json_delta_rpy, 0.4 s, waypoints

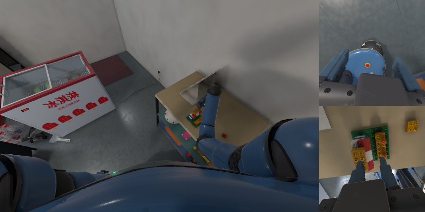R 493 -394 1005, 1 0 -100, -85 -53 0, 34. L 121 452 651, 0 0 -100, 98 -18 0, 94. Base. Camera 100 -7 1732, 54 -6 -84, -11 -99 0

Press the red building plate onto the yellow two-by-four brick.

{"right": {"position": {"x": -101.3, "y": -100.0, "z": -28.0}, "rotation": {"roll": -0.1, "pitch": 0.2, "yaw": 6.9}}, "left": {"position": {"x": -0.1, "y": -0.3, "z": 0.2}}}
